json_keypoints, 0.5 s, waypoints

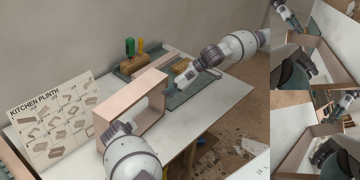R 611 -113 187, 63 -10 -77, 15 99 0, 42, tips 22 27 153, 33 89 154, 9 89 155. L 667 266 188, 62 -10 -78, 15 99 0, 42, tips 21 -26 153, 30 -89 154, 6 -89 155. Base. Camera 189 902 1078, 40 -66 -63, -85 -52 0
{"right": {"points": [535.9, -101.7, 280.4, 606.3, -143.8, 187.5, 615.6, -82.4, 187.4], "thumb": [21.6, 26.8, 153.5], "index": [33.3, 89.3, 154.3], "middle": [8.8, 89.4, 154.5]}, "left": {"points": [592.6, 277.5, 281.3, 672.2, 296.4, 188.1, 662.7, 234.7, 188.4], "thumb": [20.9, -26.4, 153.0], "index": [30.0, -89.4, 154.4], "middle": [5.7, -89.1, 154.6]}, "base": [0.0, 0.0, 0.000]}

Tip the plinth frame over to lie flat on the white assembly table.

{"right": {"points": [553.0, -102.4, 263.3, 623.3, -140.3, 169.8, 631.5, -87.7, 169.8], "thumb": [21.6, 32.8, 153.4], "index": [33.3, 85.8, 154.3], "middle": [8.8, 84.9, 154.6]}, "left": {"points": [608.6, 273.9, 262.7, 687.5, 289.0, 169.5, 679.2, 235.0, 169.7], "thumb": [20.9, -31.0, 153.0], "index": [30.0, -85.4, 154.4], "middle": [5.7, -84.0, 154.6]}, "base": [0.2, 0.0, 0.000]}
